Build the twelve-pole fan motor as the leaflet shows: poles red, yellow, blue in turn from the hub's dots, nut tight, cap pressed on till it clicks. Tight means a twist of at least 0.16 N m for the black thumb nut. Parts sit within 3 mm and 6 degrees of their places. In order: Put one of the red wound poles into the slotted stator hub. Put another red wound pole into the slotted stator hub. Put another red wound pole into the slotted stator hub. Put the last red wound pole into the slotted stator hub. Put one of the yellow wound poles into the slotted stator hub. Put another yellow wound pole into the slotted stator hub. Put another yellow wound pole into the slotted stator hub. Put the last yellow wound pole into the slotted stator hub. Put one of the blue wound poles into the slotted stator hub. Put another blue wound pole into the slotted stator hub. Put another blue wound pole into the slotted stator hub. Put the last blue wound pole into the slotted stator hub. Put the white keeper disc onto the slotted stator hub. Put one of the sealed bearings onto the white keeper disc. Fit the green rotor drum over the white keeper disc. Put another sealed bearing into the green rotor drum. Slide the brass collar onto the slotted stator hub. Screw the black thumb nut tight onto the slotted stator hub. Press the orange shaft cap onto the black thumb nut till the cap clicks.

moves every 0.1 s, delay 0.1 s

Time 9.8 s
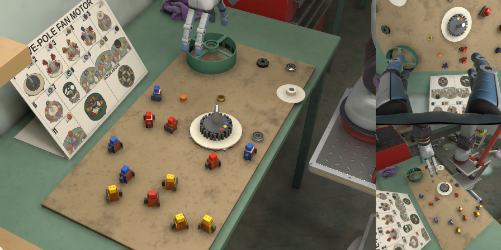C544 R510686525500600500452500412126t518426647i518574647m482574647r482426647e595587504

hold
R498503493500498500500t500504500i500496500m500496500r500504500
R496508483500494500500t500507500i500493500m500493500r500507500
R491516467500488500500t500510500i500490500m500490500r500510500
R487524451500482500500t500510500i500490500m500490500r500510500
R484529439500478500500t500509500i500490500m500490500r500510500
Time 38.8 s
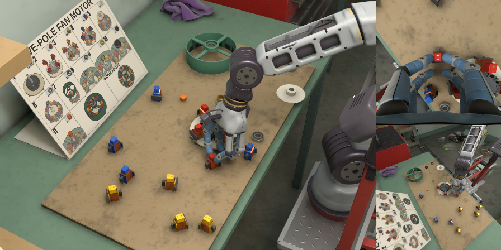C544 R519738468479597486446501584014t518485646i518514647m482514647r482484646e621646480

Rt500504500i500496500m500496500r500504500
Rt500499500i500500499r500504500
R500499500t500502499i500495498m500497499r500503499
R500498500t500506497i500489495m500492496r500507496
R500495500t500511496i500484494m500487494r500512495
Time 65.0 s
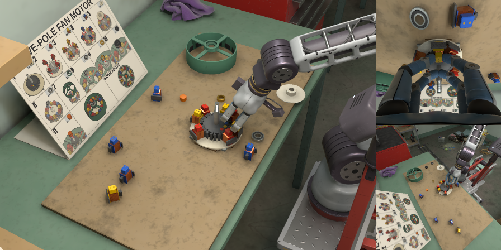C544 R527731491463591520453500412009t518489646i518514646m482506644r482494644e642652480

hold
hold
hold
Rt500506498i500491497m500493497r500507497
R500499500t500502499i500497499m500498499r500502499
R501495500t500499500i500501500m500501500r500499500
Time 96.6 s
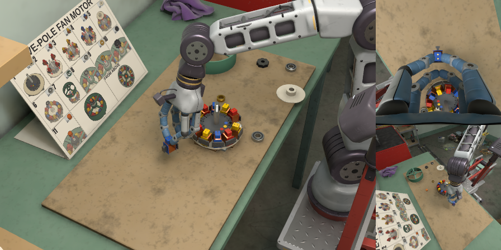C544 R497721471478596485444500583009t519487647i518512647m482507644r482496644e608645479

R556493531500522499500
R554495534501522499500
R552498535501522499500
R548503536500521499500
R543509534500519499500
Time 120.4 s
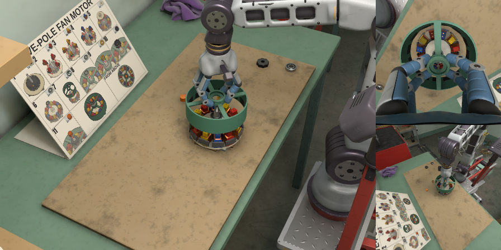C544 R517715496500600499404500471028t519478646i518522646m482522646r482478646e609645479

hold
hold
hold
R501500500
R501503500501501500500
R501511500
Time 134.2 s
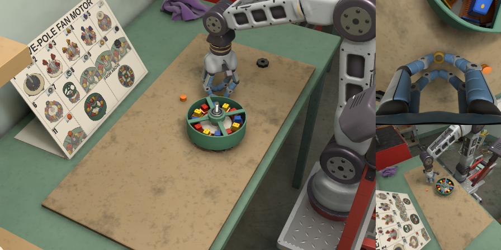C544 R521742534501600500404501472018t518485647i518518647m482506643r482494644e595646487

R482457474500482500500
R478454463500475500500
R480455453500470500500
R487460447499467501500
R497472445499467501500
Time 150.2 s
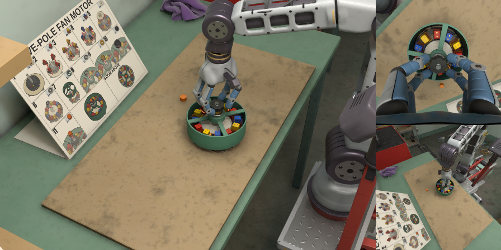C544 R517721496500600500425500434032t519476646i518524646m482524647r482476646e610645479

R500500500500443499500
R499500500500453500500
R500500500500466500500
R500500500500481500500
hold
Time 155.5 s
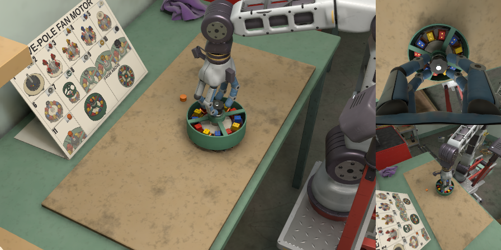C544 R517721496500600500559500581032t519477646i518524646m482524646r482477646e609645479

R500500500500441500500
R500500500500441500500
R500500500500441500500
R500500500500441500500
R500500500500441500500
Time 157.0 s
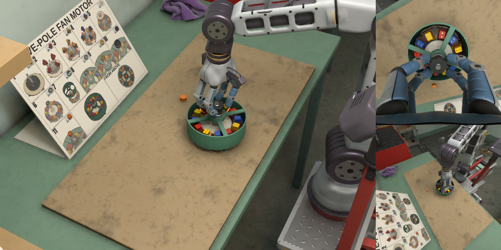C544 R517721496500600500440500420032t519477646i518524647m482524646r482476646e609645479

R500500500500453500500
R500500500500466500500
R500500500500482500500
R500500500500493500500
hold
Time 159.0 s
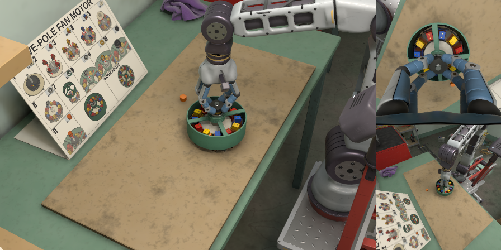C544 R517722496501600500400501501013t519485646i518514646m482515646r482485645e609645479

R500500500500562500500
R500500500500561500500
R500500500501561500500
R500500500501561500500
R500500500500561501500
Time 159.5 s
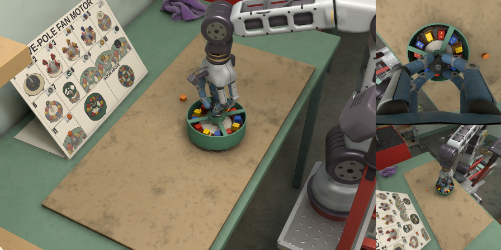C544 R517722496501600500454500589013t519485646i518514646m482516646r482486646e609645479

R500500500500561501500
R500500500500562500500
R500500500500562500500
R499500500500561500500
R500500500500561500500
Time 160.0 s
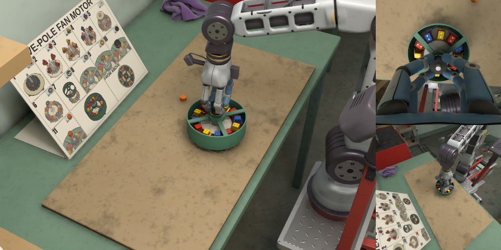C544 R517722496500600500557500582013t519485646i518514646m482516646r482486646e609645479

R500500500500561500500
R500500500500560500500
R499500500500550500500
R499500500500536500500
R500499500500520500500t500509496i500488495m500487495r500510496
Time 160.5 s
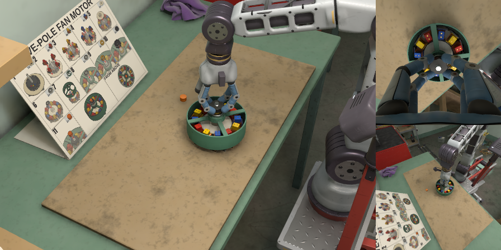C544 R517722496500600500600500505013t519485646i518514646m482516646r482486645e609645479

Rt500510496i500486495m500486495r500512496
Ri500486494m500485494r500513495
Rt499507497i500491497m500490496r500508497
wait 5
R500498500500499500500t500504498i500495498m500495498r500504498
Rt500499500i500499500m500499500r500501500
R500498500500498500500i500501500m500501500r500499500
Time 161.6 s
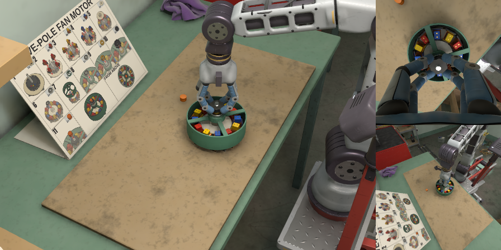C544 R517722496500600500600500499015t519484646i518515646m482516646r482485646e609645479

R499498500500496500500
R500499500500495500500t500499500i500501500m500501500r500499500
R500500500500493500500m500501500
R500500500500483500500t500495500i500504499m500505500r500495500
R500500500500470500500t500494500i500508499m500506500r500493500
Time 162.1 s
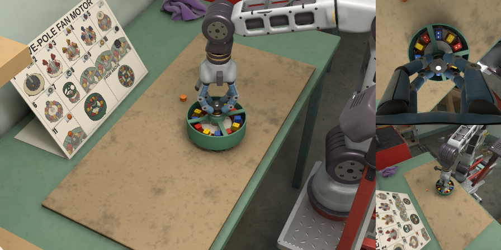C544 R517721496500600500600500509019t519482646i518517647m482518646r482483646e609645479

R500500500500456500500r500494500
R500500500500446500500i500504500
R500500500500442500500
R500500500500441500500
R500500500500441500500
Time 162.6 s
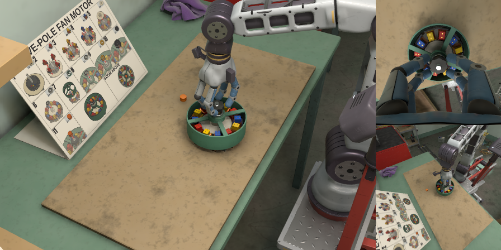C544 R517721496500600500559500581032t519476646i518524646m482524646r482476646e609645479

R500500500500441500500
R500500500500441500500
R500500500500441500500
R500500500500441500500
R500500500500441500500
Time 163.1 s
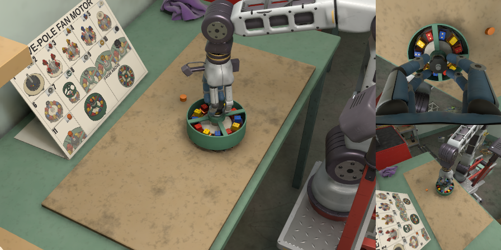C544 R517721496500600500460500591032t519476646i518524646m482524646r482476646e609645479

R500500500500441500500
R500500500500441500500
R500500500500441500500
R500500500500441500500
R500500500500441500500
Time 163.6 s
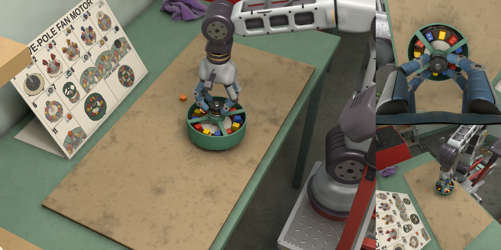C544 R517721496500600500401500511032t519476646i518524646m482524646r482476646e609645479

R500500500500441500500
R500500500500441500500
R500500500500441500500
R500500500500441500500
R500500500500443500500
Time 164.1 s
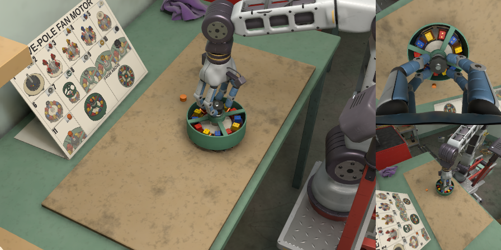C544 R517721496500600500440500420032t519476646i518524646m482524646r482476646e609645479

R500500500501453500500
R500500500501466500500
R500500500500481500500
hold
hold
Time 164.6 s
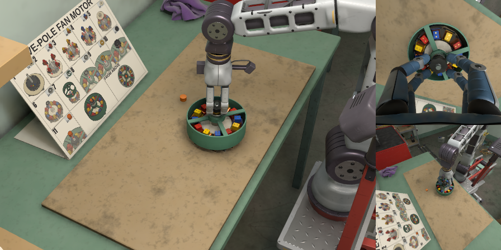C544 R517721496500600500499500400032t519476646i518524646m482524646r482476646e609645479

hold
R500500500500501500500t500503500i500498500m500497500r500503500
R500501500500502500500t500506500i500494500m500493500r500507500
R500501500500503500500t500509500i500491500m500490500r500510500
R500501500500504500500t500510500i500489500m500489500r500511500
R500500500500508500500t500501499i500498499m500497499r500502499
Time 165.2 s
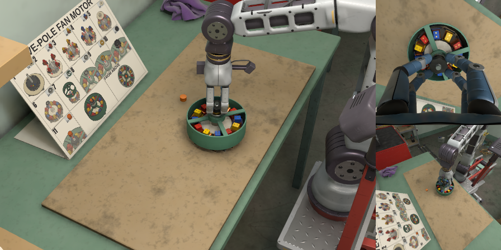C544 R517721496500600500496500400020t519483647i518518646m482518647r482483647e609645479

R500500500500515500500t499504497i500494497m500492496r500506496
R500500500500530500500t499509495i500488494m500486493r500512494
R500500500500544500500t500511496i500487495m500485494r500514495
R500499500500553500500t500509497i500490496m500488495r500511496
R500499500500557500500t500507498i500492498m500489497r500508498
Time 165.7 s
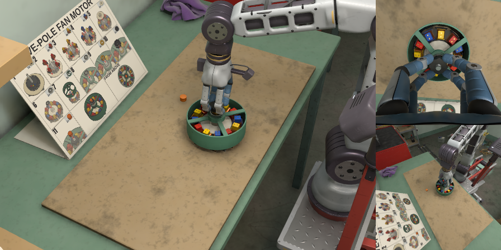C544 R517722496500600500449500414015t519484645i518515645m482516646r482486645e609645479

R500499500500558500500t499508497i500491497m500488495r500509496
R500499500500558500500t499509497i500489496m500486495r500511496
R500499500500558500500t500510496i500488495m500485494r500512495
R500499499500559500500t500510496
R500499499500559500500
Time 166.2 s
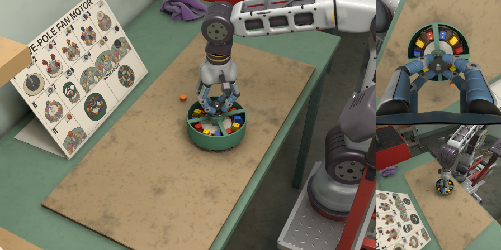C544 R517722496501600500400501498015t519484646i518515645m482515646r482486645e609645479

R500499500500558500500
R500499500500558501500
R500499500500559501500
R500499500500559500500
R499499500500558500500
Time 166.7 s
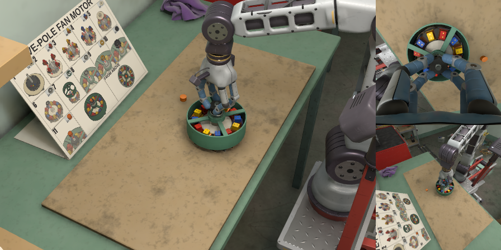C544 R517722496500600500448500585014t519484646i518515645m482515646r482486645e609645479

R499499500500558500500
R499499500500558500500
R500499500500557500500
R500499500501555500500
R499499500501546500500
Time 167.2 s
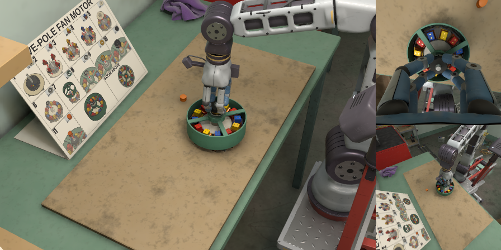C544 R517722496501600500545500589014t519485646i518515645m482515646r482486645e609645479

R499499500500535500500
R500499500500527501500
R500499500500523501500
R500499500500518500500
R500499500500513500500
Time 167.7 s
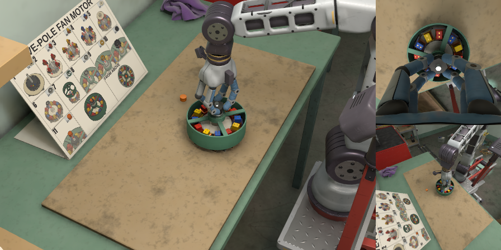C544 R517722496500600500585500553014t519484646i518514645m482516646r482487645e609645479

hold
Ri500490496m500484493
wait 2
Rt500505498i500495498m500492497r500505498
R500498500t499500500i500499500m500500501r500501500
Rt500499500i500501500m500501500r500499500
R500497500
Rt500500499i500501499m500500499r500499499
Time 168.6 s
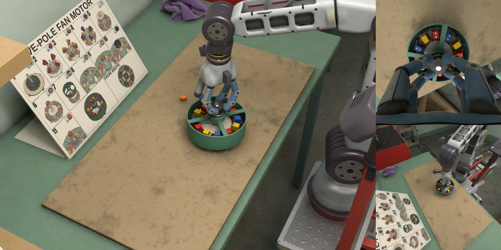C544 R517722496500600500589500546017t519482646i518516646m482518647r482485646e609645479

R500496500500501500500t500499500i500502500m500500499r500498500
R499493500t500495500i500506500m500505500r500494500
R498490502t500490500i500511500m500510500r500488500
R493489510t500488500i500515500m500513500r500484500
R486491521500499499500i500510501m500509500r500489500
R476501535500497499500r500494501
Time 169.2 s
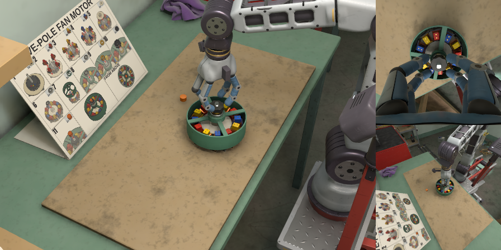C544 R515717499500600500589500546041t519471646i518528646m482528646r482472646e606645480

R469512545500496500500t499499501r500499501
R467523549500497500500
R468529547500497500500
R474534539500497500500
R480534529501498501500
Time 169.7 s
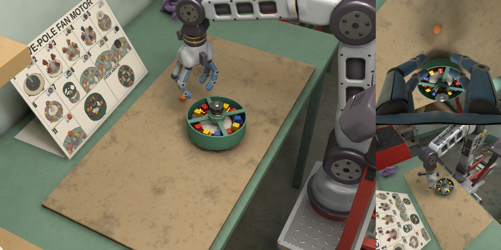C544 R500726521501600499586500551046t518469647i518531646m482531646r482469647e585648489

R489528516
R496519506
hold
R500502500
hold
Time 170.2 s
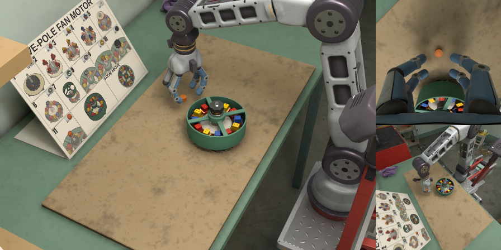C544 R496736527500600500586500552046t518469647i518531646m482531646r482469647e580649491

hold
R500505499t500503499i500499500m500499500r500502499
R500510500t500506499i500495500m500496500r500505499
R501515500t500506500r500505500
R501516500i500495500m500496500r500504500
R500514500t500504500i500495500m500496500r500504500
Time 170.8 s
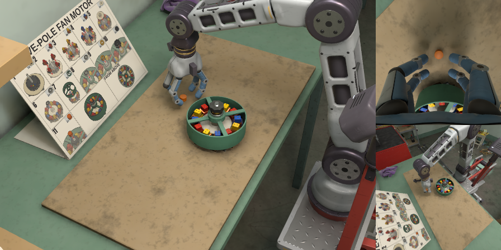C544 R497741527500600500586500552036t518475646i518527646m482528646r482473646e579650492

R500510500t500505500i500496500m500496500r500505500
R500505500t500505500i500496500m500496500
Rt500505500i500496500m500496500r500504500
Rt500505500i500496500m500496500r500504500
Rt500505500i500496500m500496500r500504500
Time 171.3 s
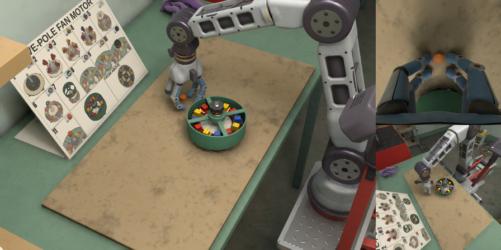C544 R497744527500600500586500552024t518481647i518522646m482522646r482479646e578650492

Rt500505500i500496500m500496500r500504500
Rt500505500i500496500m500496500r500504500
Rt500503500i500499500m500496500r500504500
R500499500t500500499i500501500m500496500r500504500
R501495500m500496500r500504500
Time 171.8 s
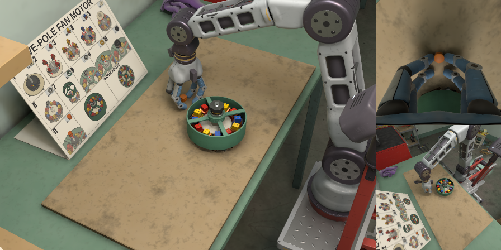C544 R496744527500600500586500552018t518485647i518519647m482517646r482484646e578650492

R501490500m500496500r500504500
R503479497m500496500r500504500
R505468491m500496500
R511458482t500503500i500494499m500497499r500503499
R517454474t500507498i500489497m500493497r500508497
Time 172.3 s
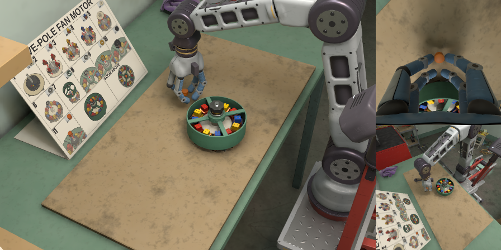C544 R498734524500600500586500552019t518485646i518520647m482511646r482490646e584648489

R523454466t500510497i500485495m500489495r500512495
R526459461t500509496
R528465457499499499500t500510496i500486495m500492497r500508496
R530473455
R528488458
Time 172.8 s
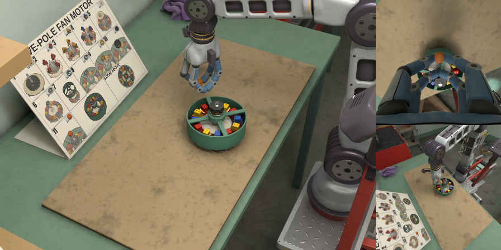C544 R511713506500600500585500553015t518487646i518518647m482507644r482495644e604645480

R524502464
R516511476
R508511487
R502508496
hold
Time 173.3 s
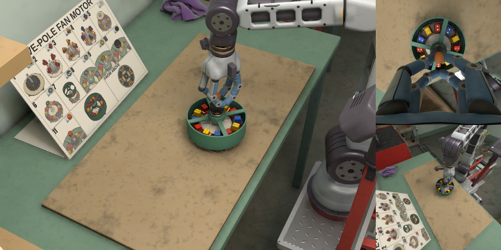C544 R519715492501600500585500553015t518487646i518518647m482507644r482495644e612646479

hold
hold
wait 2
R500501500
hold
hold
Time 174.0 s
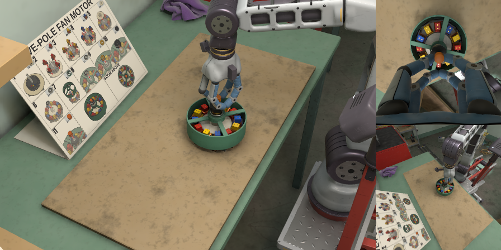C544 R520715492501600499585500553015t518487646i518518647m482507644r482495644e612646479

hold
R499502499t500516493i500477490m500484491r500516491
R499504499t500524488i500466482m500473483r500526483
R499507499t500525487i500464480m500471482r500528482
R500508500t500525486i500463479m500472482
R500508500
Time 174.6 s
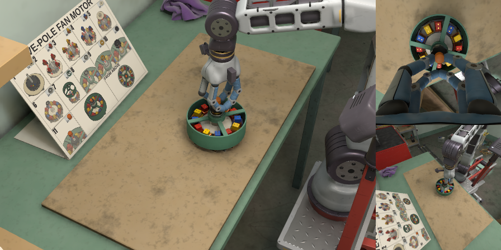C544 R519718492501600499585500553013t518488646i518517646m482505643r482495644e612646479

R500507500r500528482
R500506500
R500507500
R500506500500500500500
R500506500
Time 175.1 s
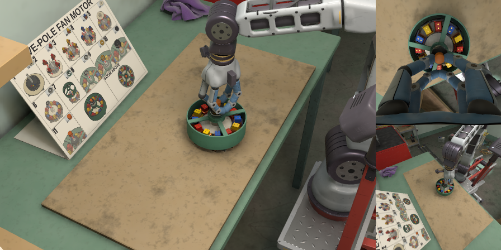C544 R519719492500600500585500553013t518488646i518517646m482505643r482496644e612646479

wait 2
R500504500i500464481
R500501500
R500499500
R500498500
R500498500
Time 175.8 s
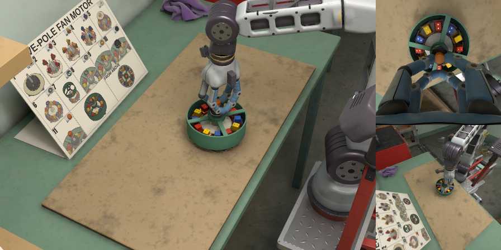C544 R519719492500600500585500553013t518488646i518517646m482505643r482496644e612646479

R500497500
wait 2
Rt500519490i500471486m500478487r500522487
R500497500t500507498i500490497m500492497r500508497
R500496500t500499500i500500501m500500501r500500501
R500496500i500501500m500501500r500499500
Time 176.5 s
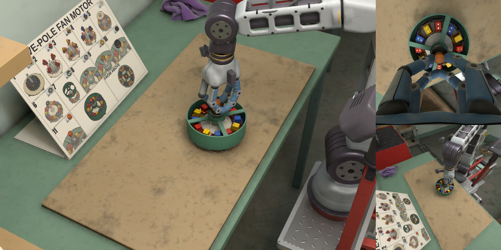C544 R519718492501600499585500553016t518487647i518518647m482506645r482494645e612646479

R500494500t500500499
R501491500t500500499i500500499m500500499r500500499
R502484500t500497499i500502499m500502499r500498499
R503476499t500493501i500506500m500510501r500490501
R508468498t500490501i500510500m500515502r500484502
